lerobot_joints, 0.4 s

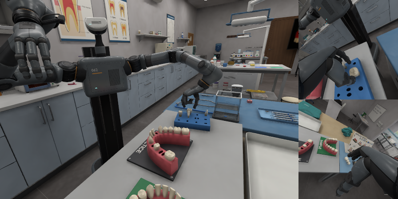R joints 62 74 -18 116 77 -103 47, 547 -260 366, 0 0 -100, 100 0 0, 96, tips 17 -13 122, 29 106 123, 6 107 125, -18 107 121. L joints 78 82 -83 84 137 -96 -113, 494 370 85, -2 -1 -100, 64 77 -2, 25, tips 17 -18 124, 26 -75 125, 6 -44 75, -13 -40 66. Torso joints 607. Base. Camera 1055 -202 410, -83 45 -33, 49 87 -5
{"right_j1.pos": 62.1, "right_j2.pos": 73.6, "right_j3.pos": -18.1, "right_j4.pos": 115.6, "right_j5.pos": 76.9, "right_j6.pos": -102.7, "right_j7.pos": 47.3, "right_grip.pos": 100, "right_thumb_x.pos": 16.8, "right_thumb_y.pos": -12.7, "right_thumb_z.pos": 121.9, "right_index_x.pos": 29.1, "right_index_y.pos": 106.0, "right_index_z.pos": 123.5, "right_middle_x.pos": 5.6, "right_middle_y.pos": 107.0, "right_middle_z.pos": 124.6, "right_ring_x.pos": -18.0, "right_ring_y.pos": 106.8, "right_ring_z.pos": 121.1, "left_j1.pos": 78.0, "left_j2.pos": 82.1, "left_j3.pos": -82.8, "left_j4.pos": 84.3, "left_j5.pos": 136.8, "left_j6.pos": -96.0, "left_j7.pos": -113.2, "left_grip.pos": 26, "left_thumb_x.pos": 16.8, "left_thumb_y.pos": -17.7, "left_thumb_z.pos": 123.5, "left_index_x.pos": 26.1, "left_index_y.pos": -75.0, "left_index_z.pos": 124.8, "left_middle_x.pos": 5.6, "left_middle_y.pos": -43.6, "left_middle_z.pos": 74.5, "left_ring_x.pos": -13.1, "left_ring_y.pos": -40.3, "left_ring_z.pos": 66.4, "t1.pos": 606.6, "forward.pos": 0.0, "left.pos": 0.0, "turn_left.pos": 0.0}

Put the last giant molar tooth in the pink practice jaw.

{"right_j1.pos": 62.1, "right_j2.pos": 73.6, "right_j3.pos": -18.1, "right_j4.pos": 115.6, "right_j5.pos": 76.9, "right_j6.pos": -102.7, "right_j7.pos": 47.3, "right_grip.pos": 100, "right_thumb_x.pos": 16.8, "right_thumb_y.pos": -12.7, "right_thumb_z.pos": 121.9, "right_index_x.pos": 29.1, "right_index_y.pos": 105.9, "right_index_z.pos": 123.5, "right_middle_x.pos": 5.6, "right_middle_y.pos": 107.0, "right_middle_z.pos": 124.6, "right_ring_x.pos": -18.0, "right_ring_y.pos": 106.8, "right_ring_z.pos": 121.1, "left_j1.pos": 76.2, "left_j2.pos": 81.1, "left_j3.pos": -83.0, "left_j4.pos": 83.9, "left_j5.pos": 135.9, "left_j6.pos": -94.3, "left_j7.pos": -114.3, "left_grip.pos": 26, "left_thumb_x.pos": 17.0, "left_thumb_y.pos": -17.8, "left_thumb_z.pos": 123.6, "left_index_x.pos": 25.8, "left_index_y.pos": -74.6, "left_index_z.pos": 124.8, "left_middle_x.pos": 5.6, "left_middle_y.pos": -43.7, "left_middle_z.pos": 74.2, "left_ring_x.pos": -13.3, "left_ring_y.pos": -40.6, "left_ring_z.pos": 66.2, "t1.pos": 606.6, "forward.pos": 0.0, "left.pos": 0.0, "turn_left.pos": 0.0}
